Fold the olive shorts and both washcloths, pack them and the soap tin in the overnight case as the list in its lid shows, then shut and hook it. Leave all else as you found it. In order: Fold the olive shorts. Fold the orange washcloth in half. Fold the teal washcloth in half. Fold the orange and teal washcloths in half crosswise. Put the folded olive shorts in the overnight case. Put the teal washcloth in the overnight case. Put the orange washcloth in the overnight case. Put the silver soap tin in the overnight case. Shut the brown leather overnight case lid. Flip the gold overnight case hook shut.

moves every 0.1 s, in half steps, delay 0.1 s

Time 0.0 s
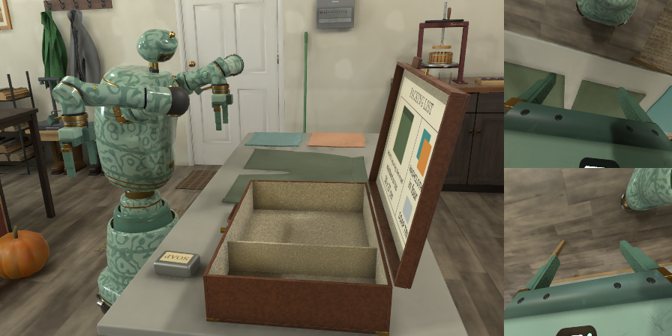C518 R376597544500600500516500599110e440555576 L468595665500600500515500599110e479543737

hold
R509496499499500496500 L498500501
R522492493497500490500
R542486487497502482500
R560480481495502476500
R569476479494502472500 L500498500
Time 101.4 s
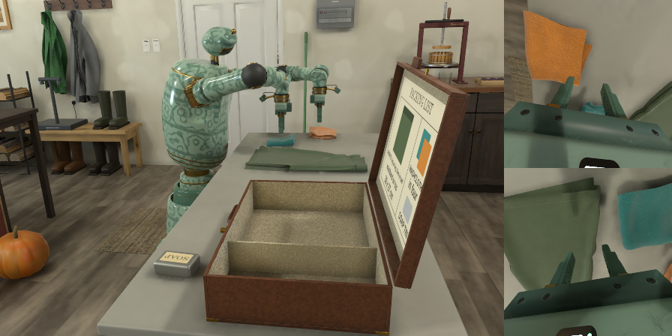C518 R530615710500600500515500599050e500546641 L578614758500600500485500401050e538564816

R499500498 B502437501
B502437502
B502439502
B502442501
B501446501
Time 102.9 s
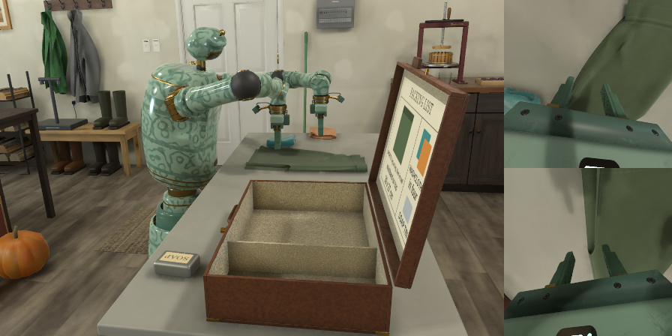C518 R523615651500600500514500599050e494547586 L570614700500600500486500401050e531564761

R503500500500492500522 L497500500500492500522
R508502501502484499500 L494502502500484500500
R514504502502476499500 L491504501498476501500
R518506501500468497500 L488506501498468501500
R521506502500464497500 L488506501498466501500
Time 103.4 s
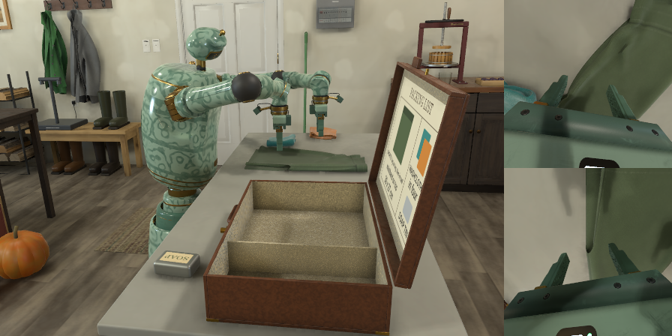C518 R525616652500600501500499600072e495550587 L569615700500600499500499400072e531566762

R521506502502464499500 L487506499498466501500
R521506502502466499500 L487506499500464503500
R521508502502466496500 L488508501500464503500
R520506503502464496500 L488506501498466501500
R520506503502466499500 L488506501498466501500
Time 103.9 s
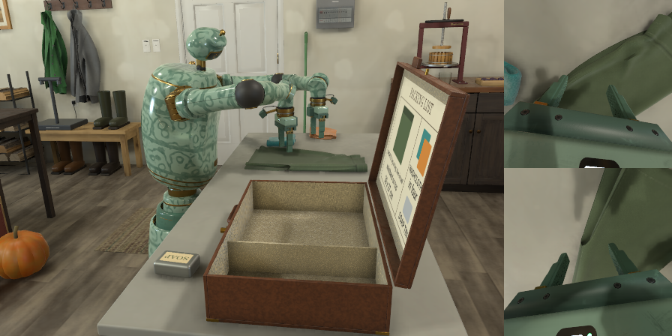C518 R531618652502600503467498594072e497555587 L566617700498600498533499406072e531569764

R520506503500466497500 L488506501498464501500
R521508502500466497500 L490506500498466501500
R521506502502466496500 L490506500500466503500
R520506503503466498500 L487506499498466504500
R518506501502464499500 L487506499498466501500
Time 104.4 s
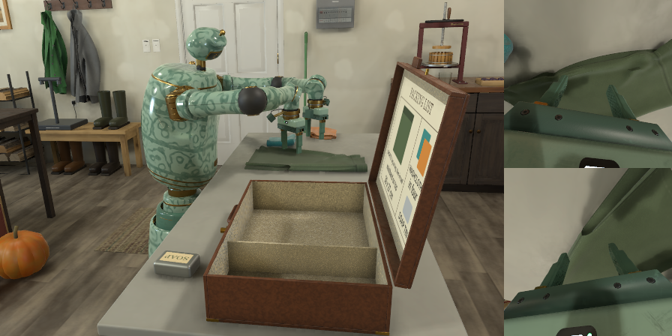C518 R537620653502600504438498578072e499561588 L563619700498600496562498422072e530573766

R520506500500464497500 L488508501498464501500
R521506502500466497500 L488506501498464501500
R520506503500466497500 L488506501498466501500
R520506503500466497500 L488506501498466501500
R521506502503466498500 L488506501500466503500
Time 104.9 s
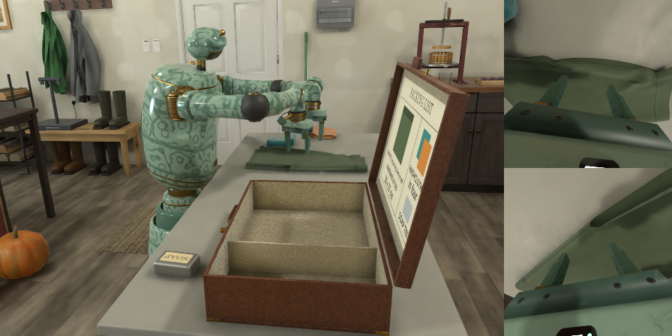C518 R543622653502600506415499553072e500566591 L560621701498600494585498447072e529577768

R520506503503466498500 L488506501500466503500
R518506501500466497500 L490506500498466501500
R516506501500468497500 L490506500498468501500
R516504501500472497500 L490506500498474501500
R511504502502480499500 L493502500498480501500
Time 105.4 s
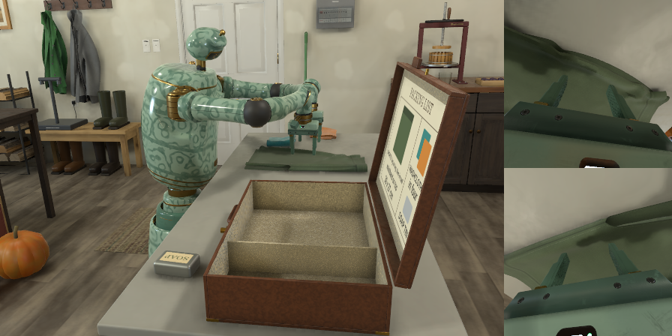C518 R548624653501600508403499524072e502570593 L558623701499600492597499476072e529581770

R508502501502488499500 L494502499498486501500
R503500500500494497500
R500498500499498498500 L497498500500498500500
L498498501
hold
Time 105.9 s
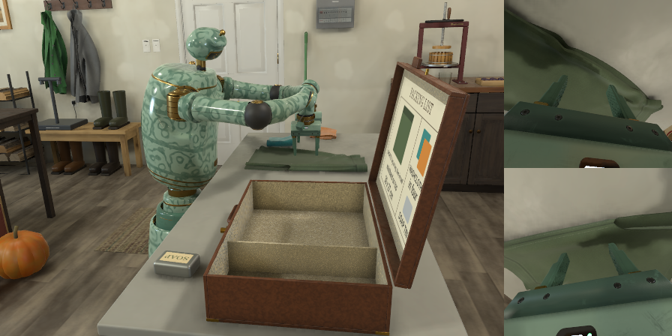C518 R550624654501600508401500515072e502571594 L557623701499600491599500485072e528582770

hold
hold
R499498498 L497496500
R495496496 L496494498
R495496496 L495494496
hold
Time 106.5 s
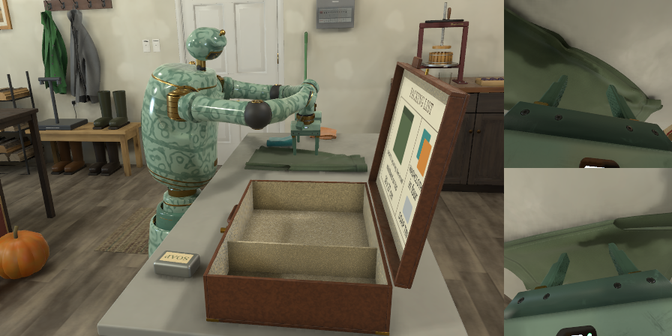C518 R549624653502600508401500516072e502571593 L557623700499600491599500485072e528582770

hold
R498502501 L500502500
R500514503498500501500 L500516500503500500500
R501528504496500501500 L500530500507500500500
R502536503496500501500 L502536499
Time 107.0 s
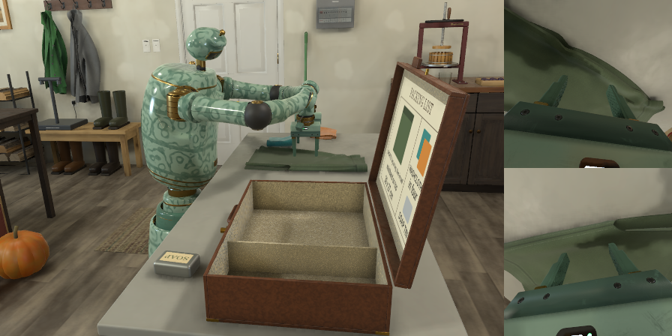C518 R549627653501600507401500516072e503572594 L557626700498600494599500485072e528583769

R501536502 L500538500504500499500
R500536503 L498538501e495528496
R500536503 L498536501
R498528501 L500528500
R498518501 L499518498
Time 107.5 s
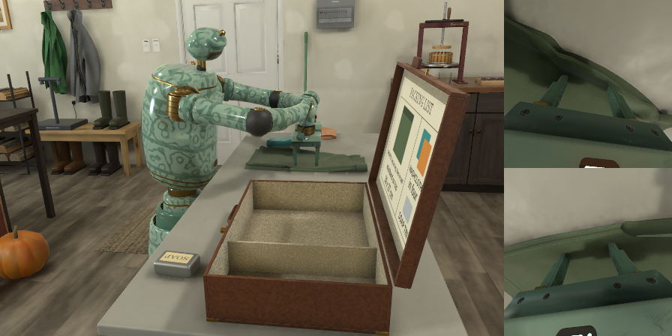C518 R550636654501600506401500516072e503578595 L557636700499600496599501485072e527589768

R499518498 L497514500
R502516499499500498500 L500510500
L498508501
hold
hold
hold
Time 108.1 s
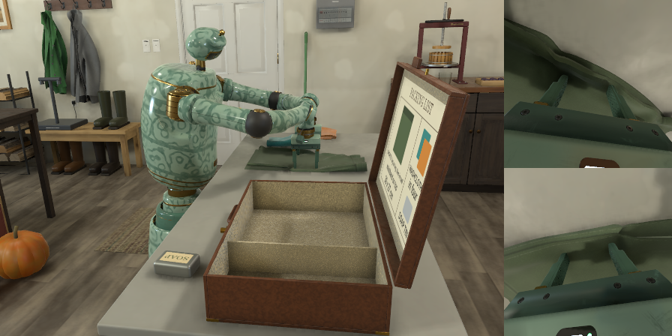C518 R550638654501600505401500516072e503579596 L557637700499600495599500485072e527590768

R499506498500500500490 L500506500500500500490
R499504498500500500490 L500504500500500500490
R500504497500500500490 L500504500500500500490
R500504497500500500490 L500504500498500501490
R499504498500500500490 L498504501498500501490
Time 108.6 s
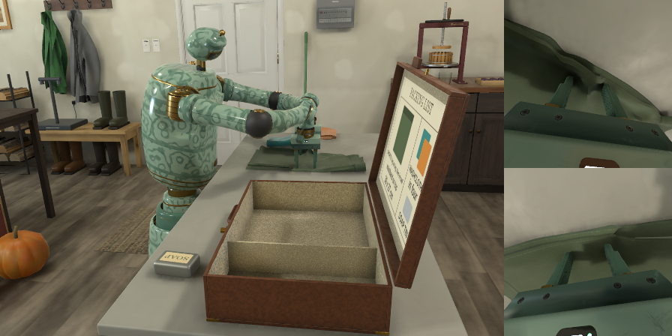C518 R550638654501600505401500516053e503579595 L557637700499600495599500484053e527590768

R500504500498500501490 L498506501500500500490
R500504500498500501490 L500506500501500502490
R500504500500500500490 L501504502501500502490
R499504498501500502490 L501504502500500500490
R499504498501500502490 L500506500500500500490
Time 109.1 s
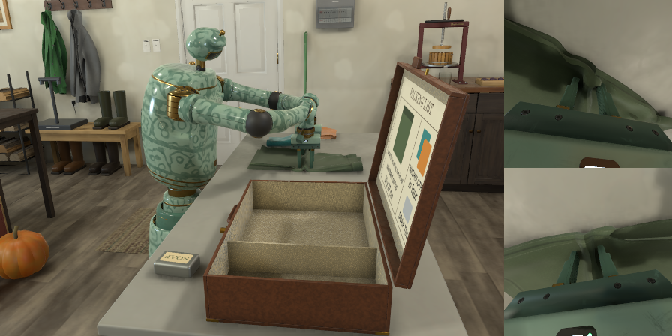C518 R550638654501600505401500515030e503579596 L557637700499600495599500484025e527590768

R499506498500500500490 L500506500500500500490
R499506498500500500490 L498506501500500500490
R499506498500500500490 L498506501500500500492
R500506500500500500491 L501506502501500502492
R499506498500500500493 L501508502501500502495
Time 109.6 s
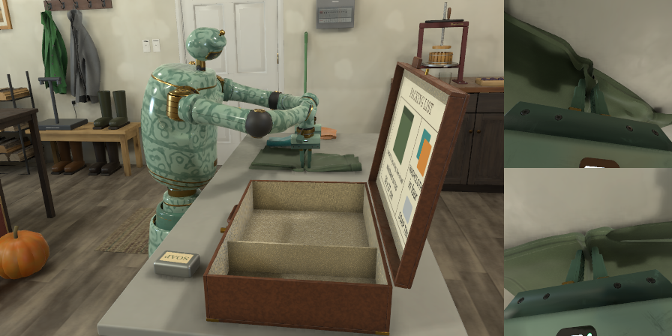C518 R550638654501600505401501515012e503579596 L557637700499600495599500484010e527590768

R499506498500500503494 L498508501501500502495
R500506497500500503495
R500506497500500500495
R500506497500500500495
hold
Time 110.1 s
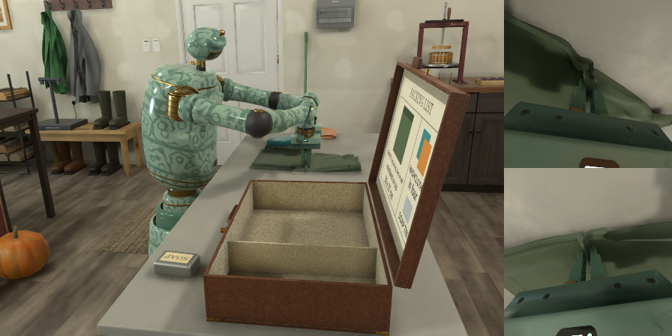C518 R550638654501600506401500515009e503579596 L557637700499600495599500484008e527590768

hold
R499494498 L498496501
R499480498 L498482501
R500464497 L500462503
R499448498 L498448501
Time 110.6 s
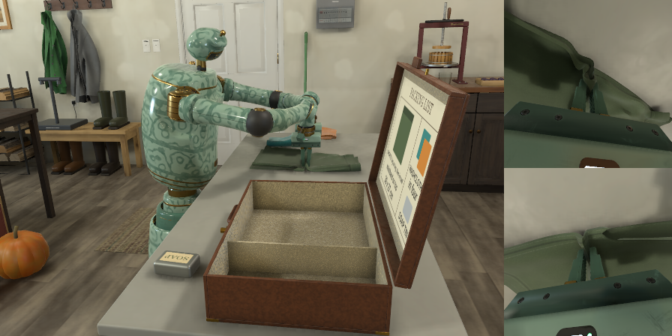C518 R550634654501600506401500516009e503576595 L557633700498600495599501484008e528587768

R497442500 L500442500
R498444501 L502444499
R500450500 L500448500
R500456500 L499456498
R500466500 L499466498
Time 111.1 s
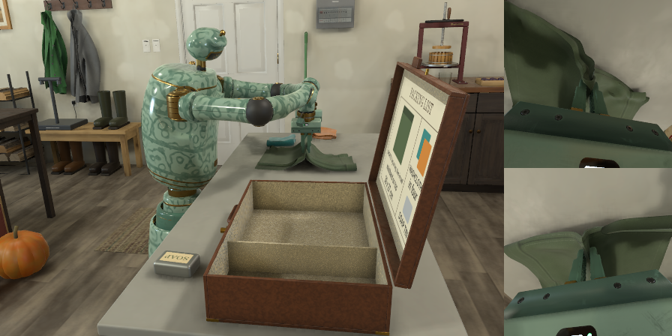C518 R550620654501600506401500515009e503567595 L557619700499600495599501484008e530579767

R498478501 L500476500
R498488501 L498488501
hold
hold
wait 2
R499488498499500498500 L500488500499500498500
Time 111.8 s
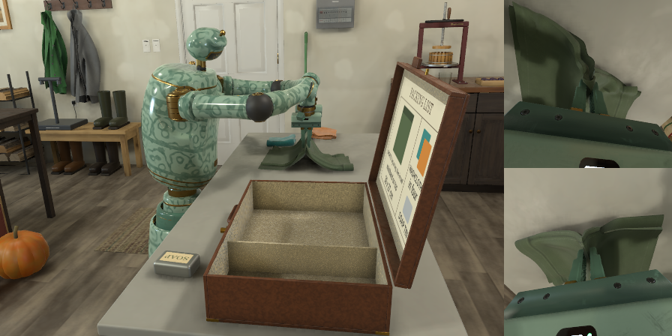C518 R550617654500600506401500515009e503566595 L557616700498600495599501484008e530577767

R499474498498500497500 L500474500
R497460500 L500458500499500496500
R498450501499500496500 L498448501
R500446500499500496500 L498444501499500496500
R499444498499500496500 L500444500499500496500
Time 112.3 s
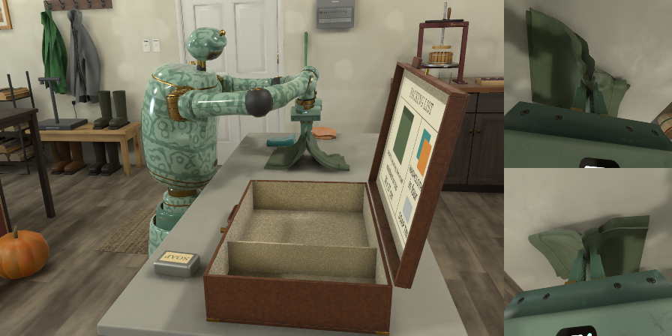C518 R550608654504600505401503516009e503559595 L557606700501600495599498484008e530570767

R497444500 L500444500499500496500
R497444500498500497500 L500444500499500496500
R500444500496500495500 L498444501499498496500
R500446500498498494500 L500444500499498496500
R497446500 L500444500499500496500
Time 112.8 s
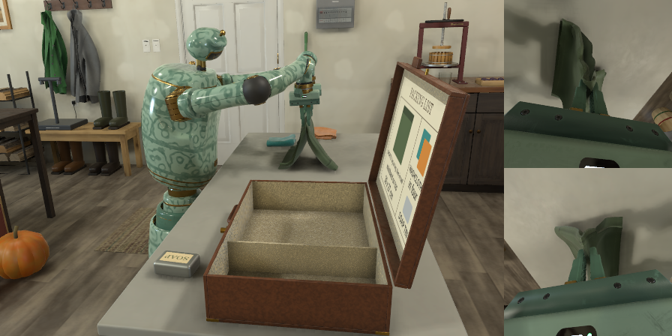C518 R550593654507600504401507516009e501549596 L557591700505600494599494485008e530560767

R499444498499500496500 L499444498499502496500
R500444500 L500444500499500496500
R500444500499500496500 L501444502501500494500
R502444499498500494500 L501444502500500493500
R502446499498500494500 L502444499
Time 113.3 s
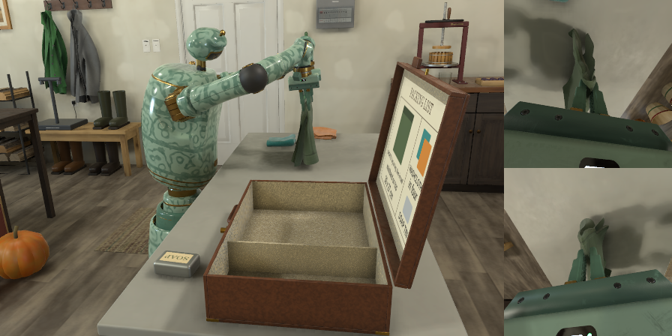C518 R550578654511599504402510515009e499540598 L557577700510599494598489484008e528549765

R502444499498500494500 L502442499499500496500
R502444499498500494500 L504442499498500494500
R503444498498500494500 L503444500498500494500
R503444500498500494500 L503444500500500493500
R503446500498500494500 L504444499500500493500
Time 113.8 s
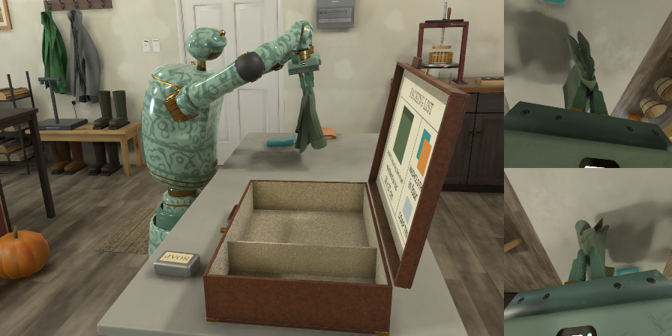C518 R551563654516599503402516515009e496531602 L558562699514599492598485484008e525539763

R503446498498500494500 L504444499498500494500
R503450500499500496500 L503448500499500496500
R503456500499500496500 L503456500499500496500
R502466499499500496500 L503466500499500496500
R500476500 L500476500
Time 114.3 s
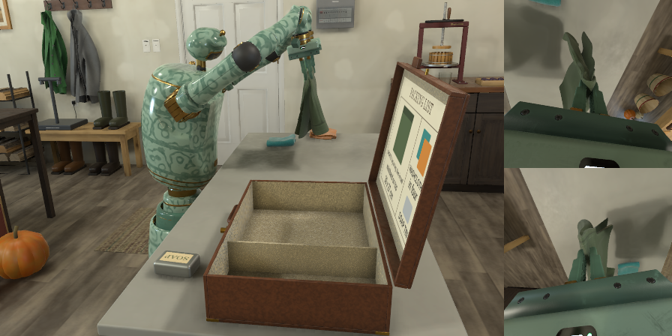C518 R552550654520598502403520515009e494525606 L560549699518598492597481484008e521530760

R500488500 L498486501500498497500
R499496498499500498500
hold
R497498500
hold
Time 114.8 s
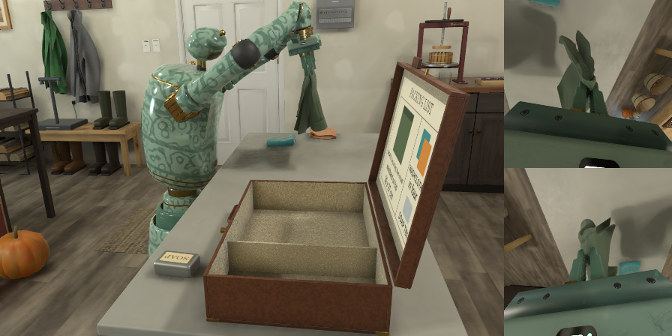C518 R552548653521598502403521515009e494525606 L560547699519598492597479485008e521529759

hold
hold
hold
hold
hold
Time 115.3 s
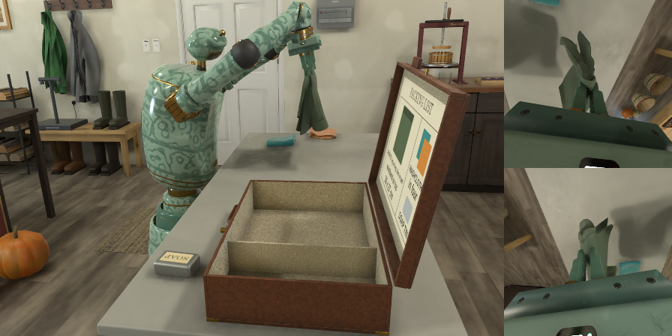C518 R552548653521598502403521515009e494524606 L560547699520598492597479485008e521529759

hold
hold
hold
hold
hold
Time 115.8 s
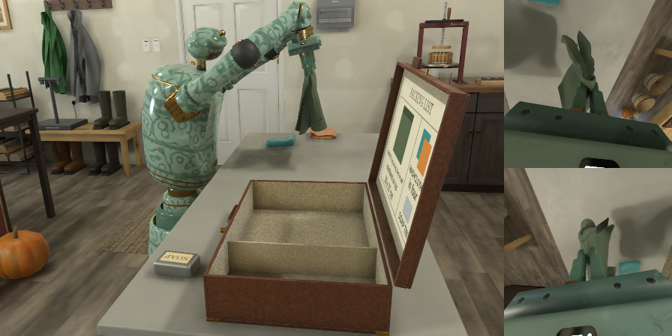C518 R552548653521598502403521515009e494524606 L560547699519598492597479485008e521529759

hold
hold
hold
hold
hold
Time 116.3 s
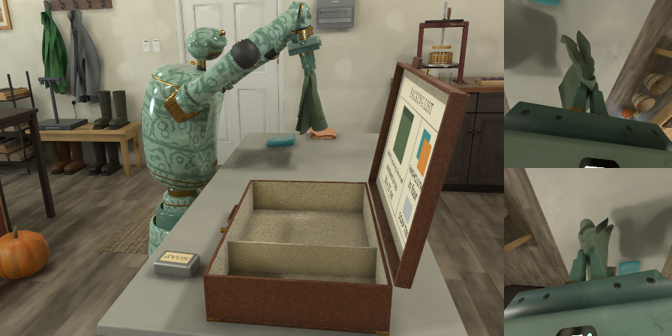C518 R552548653521598502403521515009e494524606 L560547699519598492597479485008e521529759

hold
hold
hold
hold
hold
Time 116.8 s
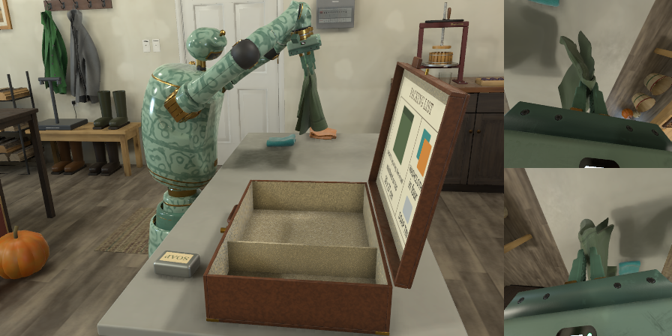C518 R552548653521598502403521515009e494524606 L560547699519598492597479485008e521529759

hold
hold
hold
hold
hold
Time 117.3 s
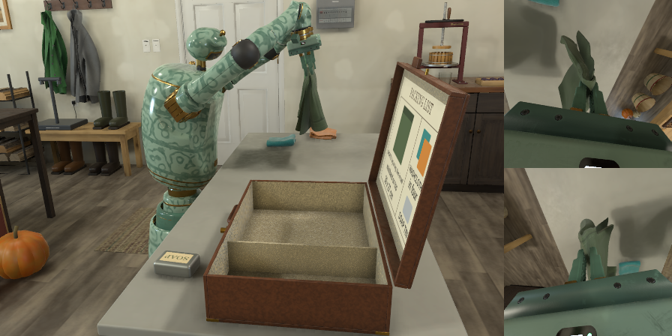C518 R552548653521598502403521515009e494524606 L560547699519598492597479485008e521529759

hold
hold
hold
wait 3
B500498500
B500493500
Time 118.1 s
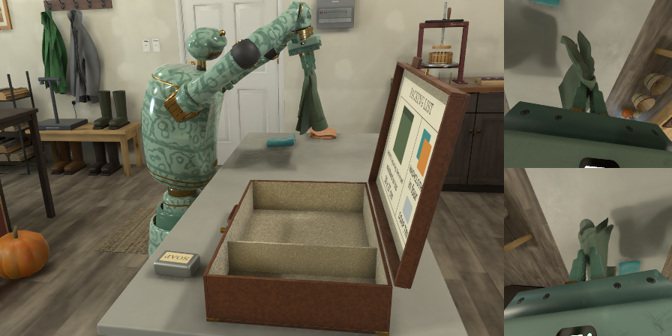C518 R552548653521598502403521515009e494524606 L560547699519598492597479485008e521529759

B500488500
B500483500
B499477500
B499471500
B500467500
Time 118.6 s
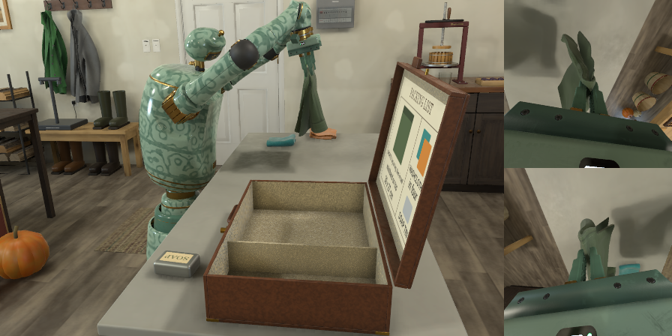C518 R551548645521598502403521515009e492524595 L558547690519598492597480485008e519529749

B500462501
B499457501
B499452500
B499449500
B499446500
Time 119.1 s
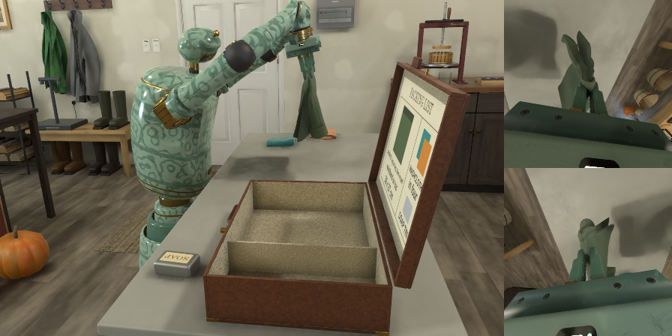C518 R547548622521598502403521515009e488524572 L554547668520598492597479485008e515529725

B499442500
B500439501
B500437501
L499498498 B499436500
B499434500
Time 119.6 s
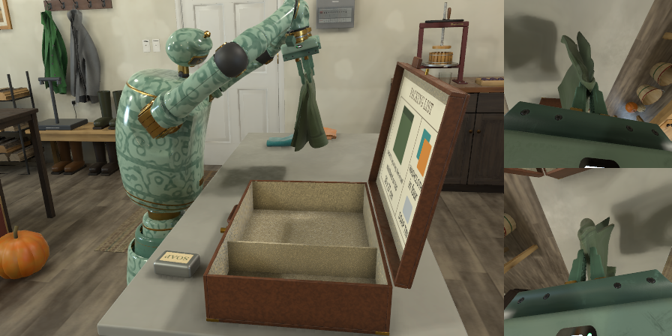C518 R542548590521598502403521515009e483525539 L550547635519598492597480485008e510529692

B499433501
B499432501
B499433500
B499434500
B499435500
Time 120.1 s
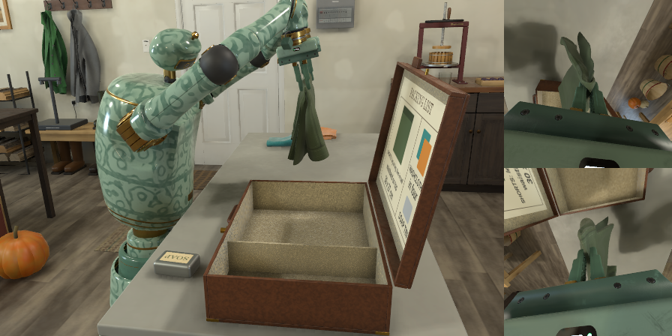C518 R536548554521598502403521514009e478524503 L544547599520598492597479485008e504529656

B499437500
B499438501
B499441501
B499444500
B499448500
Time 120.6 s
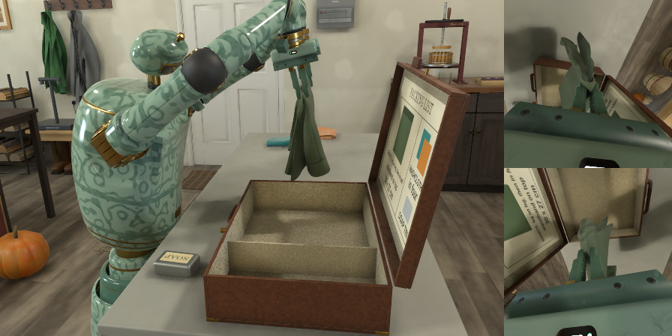C518 R531548521521598502403521514009e473524470 L538547566520598492597479485008e499529624

B499451500
B499455500
B500460500
B500465500
B499470501
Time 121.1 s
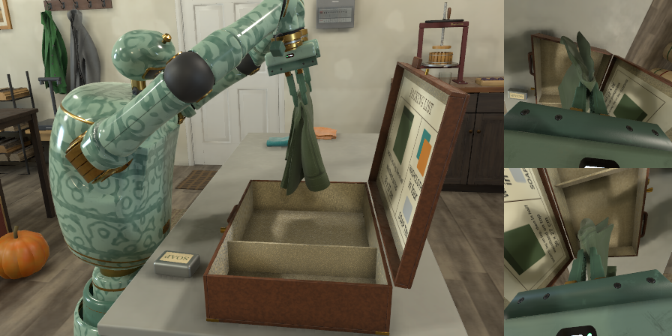C518 R527548496521598502403521514009e469524447 L534547542520598492597479485008e495529600

B499475501
B500481500
B500486500
B500492500
hold
